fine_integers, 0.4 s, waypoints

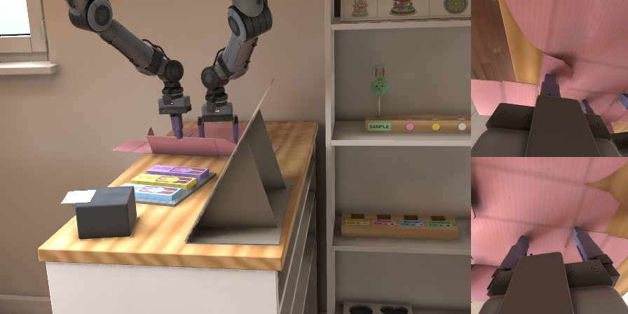R 447 -81 14, 2 0 -100, 26 -96 0, 93. L 506 73 23, -1 -7 -100, -7 -100 7, 0. Base. Camera -1436 -648 534, 93 25 -28, 25 -97 -5
44719,-8078,1383,-31110,-4160,-263,9336,50610,7316,2263,30725,-1056,-54,0,0,0,0

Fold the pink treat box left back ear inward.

44151,-8423,392,-31032,-4308,-221,9378,50527,8841,7956,31299,-1128,19,27,3,0,1
